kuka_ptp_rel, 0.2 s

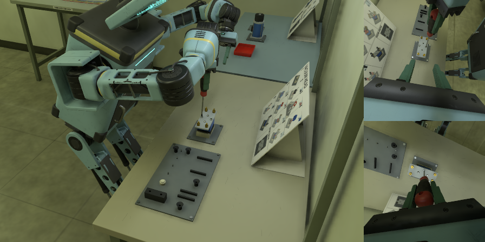R joints 122 8 -79 101 102 -98 -118, 381 40 233, -1 2 -100, -55 83 2, 33. L joints 116 72 -76 123 126 -71 -39, 388 205 263, 0 -66 -75, -100 0 0, 46. Torso joints 439. Base. Camera 694 -1068 856, -28 77 -57, 94 35 1

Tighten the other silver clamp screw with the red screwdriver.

R: PTP_REL {A1 2.54, A2 0.55, A3 -2.93, A4 0.16, A5 1.95, A6 2.90, A7 23.18}
R: GRIP(0.5)
L: PTP_REL {A1 -0.11, A2 -0.04, A3 -0.09, A4 -0.09, A5 -0.05, A6 0.05, A7 -0.10}
